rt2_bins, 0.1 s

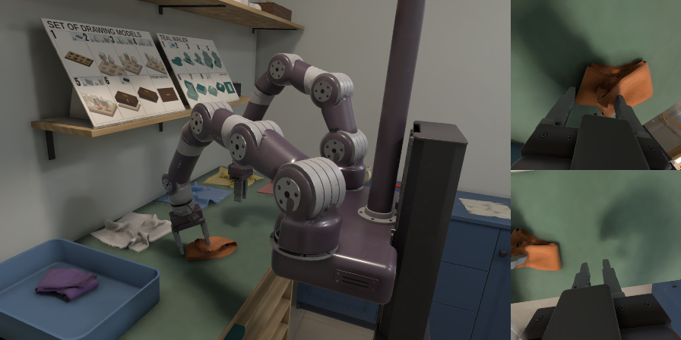R 417 -300 991, 1 0 -100, 0 -100 0, 26. L 465 -71 898, -18 -16 -97, -72 -65 24, 74. Base. Camera -78 799 1463, 36 -89 -29, -92 -39 5

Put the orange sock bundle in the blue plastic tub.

0 128 128 128 128 128 128 184 128 128 124 128 128 128 55 128 128 128
